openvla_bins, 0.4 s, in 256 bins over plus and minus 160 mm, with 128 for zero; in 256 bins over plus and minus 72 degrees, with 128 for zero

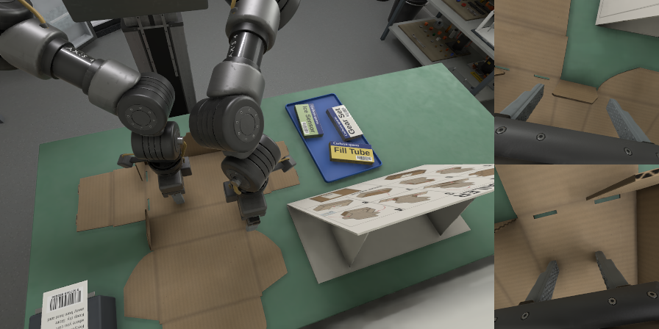R -175 58 666, -5 50 87, -25 -85 47, 59. L -5 89 598, -5 45 89, 24 87 -43, 100. Base. Camera 629, 4 -49 -87

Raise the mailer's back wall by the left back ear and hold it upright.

128 128 128 128 128 128 139 128 127 131 128 128 128 232 128 128 128
